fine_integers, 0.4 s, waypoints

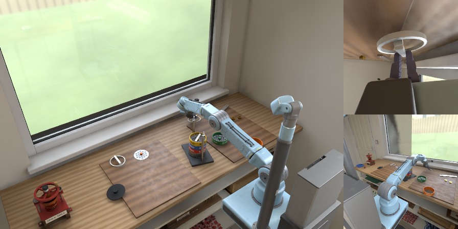R 799 -91 48, 12 -57 -82, 89 42 -17, 10. Base. Camera -531 1025 1241, 68 -47 -56, -57 -82 -1
79879,-9081,4836,13662,22802,-6229,1029,0,0,0

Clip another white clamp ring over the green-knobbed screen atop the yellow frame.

77199,-10324,7463,13493,22515,-5909,31,3,7,0
